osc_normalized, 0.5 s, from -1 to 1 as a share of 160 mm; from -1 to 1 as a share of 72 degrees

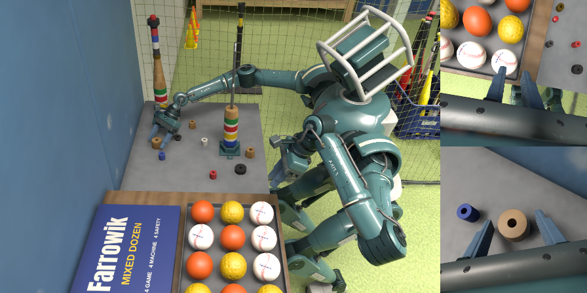R 701 -263 24, 54 46 -71, 65 -76 0, 67. L 345 249 294, 42 -6 -91, -13 -99 0, 24. Base. Camera 598 928 1030, -11 -74 -66, -99 12 2

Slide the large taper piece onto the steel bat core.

[0.000, 0.000, 0.000, 0.000, 0.000, -0.003, 0.39, 0.000, 0.000, 0.000, 0.000, 0.000, 0.000, 0.55, 0.000, 0.000, 0.000]
